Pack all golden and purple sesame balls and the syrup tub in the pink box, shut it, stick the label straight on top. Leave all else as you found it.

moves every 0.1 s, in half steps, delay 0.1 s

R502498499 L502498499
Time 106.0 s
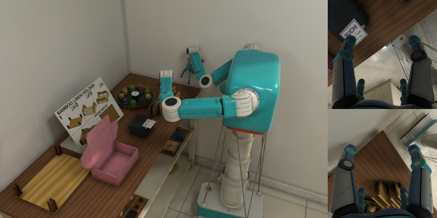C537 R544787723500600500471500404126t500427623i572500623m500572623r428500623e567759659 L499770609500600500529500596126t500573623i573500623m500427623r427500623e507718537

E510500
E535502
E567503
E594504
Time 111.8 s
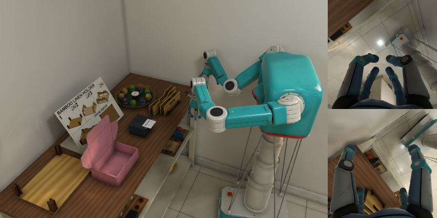C537 R572784704498600501482500402126t500427623i572500623m500572623r428500623e596759645 L541767585497600500517500599026t500520623i519500623m500481623r481500623e551718516

hold
hold
hold
hold
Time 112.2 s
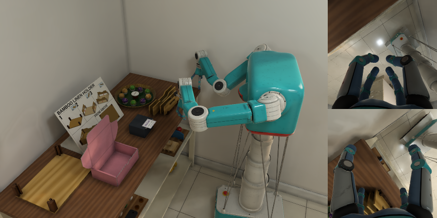C537 R562788710501600500480500402126t500427623i572500623m500572623r428500623e595760647 L528771591501600500519500598026t500520623i519500623m500481623r481500623e547717519

R466528496 L464514510
hold
R464514498
R514490497 L516490497 B500500500
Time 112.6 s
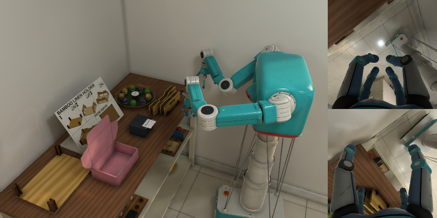C537 R564788709501600500480500402126t500427623i572500623m500572623r428500623e594759647 L530770591501600500520500598026t500520623i519500623m500481623r481500623e547718520

hold
hold
hold
hold
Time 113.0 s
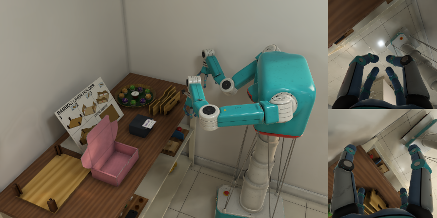C537 R569786708499600501479500402126t500427623i572500623m500572623r428500623e595759647 L535768590499600500520500598026t500520623i519500623m500481623r481500623e547718519

hold
B501500503
B502500510
B504500520
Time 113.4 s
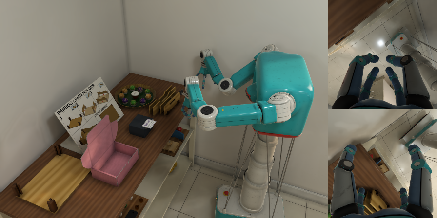C537 R566787709500600500480500402126t500427623i572500623m500572623r428500623e594759647 L532769591500600500520500598026t500520623i519500623m500481623r481500623e546718520

L496500498 B507500530
R502496498 B509502537
B510503542
R498500498 B512505548
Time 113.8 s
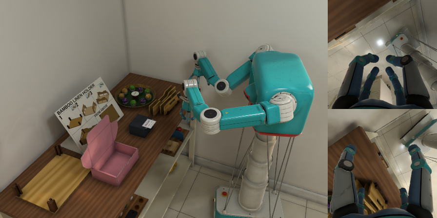C537 R552787702500600500489500401126t500427623i572500623m500572623r428500623e586759644 L530769581500600500511500599026t500520623i519500623m500481623r481500623e550718512

B514506555
R498498498 L500498498 B516508558
B518511560
B520513561
